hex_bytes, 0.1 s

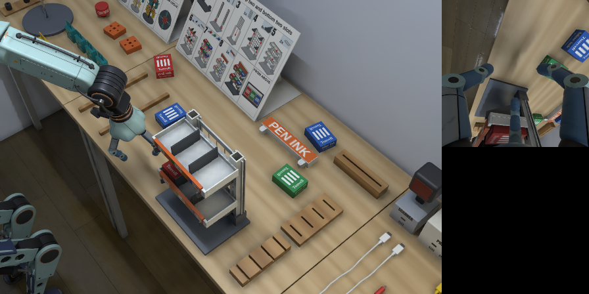R -228 1090 863, 14 98 10, 80 -17 57, 79, tips 0 -48 147, 41 24 146, -41 23 147. Base. Camera 2062, -1 79 62, 100 1 0

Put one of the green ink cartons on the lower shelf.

84E8F48838177FC808712800800800800800800800800800800800800
